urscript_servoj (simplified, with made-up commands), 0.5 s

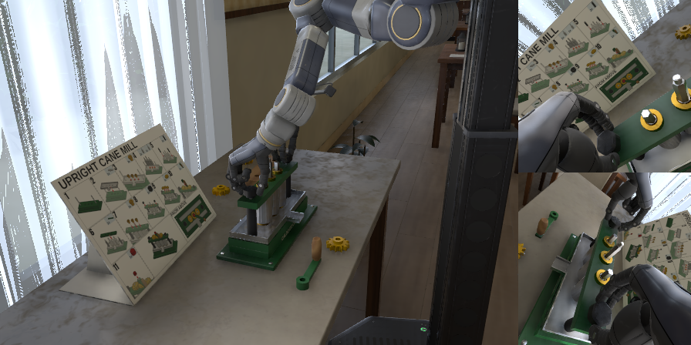R joints 34 85 -124 111 46 -28 38, 371 -19 174, 0 0 -100, 44 90 0, 28, tips 15 25 124, 24 68 125, 6 67 125, -10 40 66, -21 39 59. L joints -41 89 129 115 -29 -66 -115, 430 209 175, 0 0 -100, -97 25 0, 27, tips 14 -25 125, 24 -67 125, 6 -67 126, -10 -40 66, -21 -39 59. Torso joints 679. Base. Camera 241 1200 622, 15 -91 -37, -99 -15 -3
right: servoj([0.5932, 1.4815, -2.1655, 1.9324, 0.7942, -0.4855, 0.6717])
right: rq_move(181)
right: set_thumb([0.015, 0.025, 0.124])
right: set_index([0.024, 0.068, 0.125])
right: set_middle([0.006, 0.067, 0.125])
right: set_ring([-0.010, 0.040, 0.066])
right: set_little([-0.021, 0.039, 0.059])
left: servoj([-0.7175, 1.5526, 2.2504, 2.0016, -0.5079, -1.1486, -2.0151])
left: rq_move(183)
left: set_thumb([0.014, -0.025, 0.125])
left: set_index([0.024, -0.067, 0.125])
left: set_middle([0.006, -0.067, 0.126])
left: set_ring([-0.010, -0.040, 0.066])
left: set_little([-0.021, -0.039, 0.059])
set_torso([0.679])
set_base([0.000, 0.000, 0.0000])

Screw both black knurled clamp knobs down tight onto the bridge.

right: servoj([0.5277, 0.9526, -1.9303, 2.0166, 0.2218, -1.4846, 1.4688])
right: rq_move(230)
right: set_thumb([0.018, 0.052, 0.116])
right: set_index([0.022, 0.052, 0.121])
right: set_middle([0.006, 0.053, 0.120])
right: set_ring([-0.010, 0.040, 0.061])
right: set_little([-0.021, 0.040, 0.055])
left: servoj([-0.5213, 1.3541, 1.9590, 1.6600, -0.9042, -1.7254, -2.4927])
left: rq_move(231)
left: set_thumb([0.017, -0.053, 0.115])
left: set_index([0.022, -0.055, 0.122])
left: set_middle([0.006, -0.055, 0.120])
left: set_ring([-0.010, -0.040, 0.061])
left: set_little([-0.020, -0.039, 0.055])
set_torso([0.680])
set_base([0.000, 0.000, -0.0001])
